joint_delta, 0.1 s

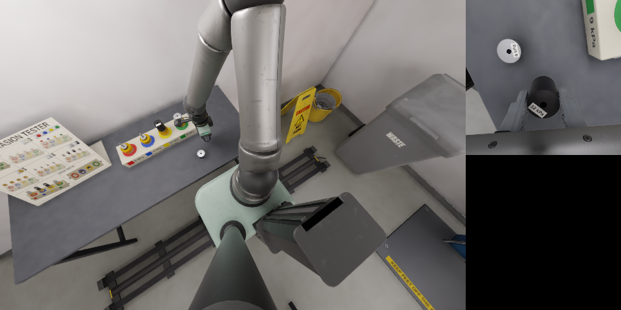R joints 28 28 39 141 -48 24 -28, 359 37 99, 0 -1 -100, 99 -17 0, 37. Torso joints 536. Base. Camera -20 120 756, 31 -20 -93, -53 -85 0

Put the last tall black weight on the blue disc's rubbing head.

R451485536464578541565491 B500500500
